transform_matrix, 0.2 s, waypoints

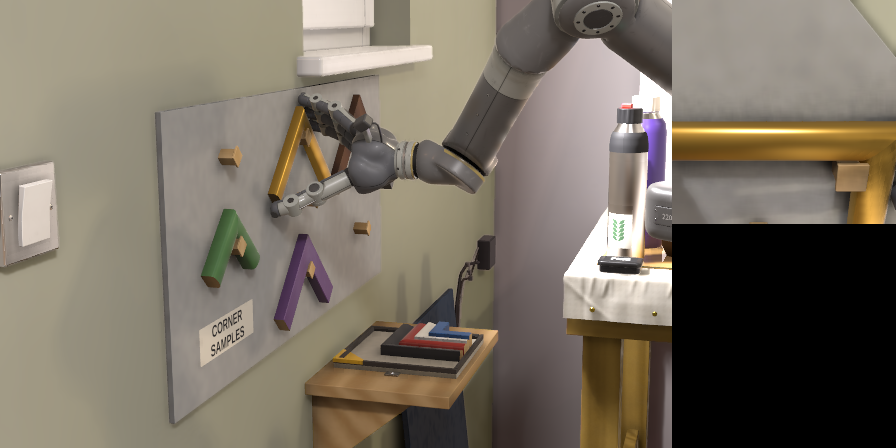R 522 -493 1300, 60 -80 0, -60 -45 66, 152, tips 0 -106 167, 30 102 172, 0 102 172, -30 101 172. Camera 1449 1015 1517, -54 -82 -18, -83 56 -2
matrix: 0.532 -0.596 0.602 0.522 0.399 -0.451 -0.799 -0.493 0.747 0.665 -0.002 1.300; gripper: 0.152; thumb: 0.000 -0.106 0.167; index: 0.030 0.102 0.172; middle: 0.000 0.102 0.172; ring: -0.030 0.101 0.172

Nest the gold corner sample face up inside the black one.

matrix: 0.531 -0.591 0.607 0.523 0.399 -0.457 -0.795 -0.494 0.747 0.664 -0.007 1.300; thumb: 0.000 -0.086 0.176; index: 0.030 0.091 0.177; middle: 0.000 0.091 0.177; ring: -0.030 0.090 0.177
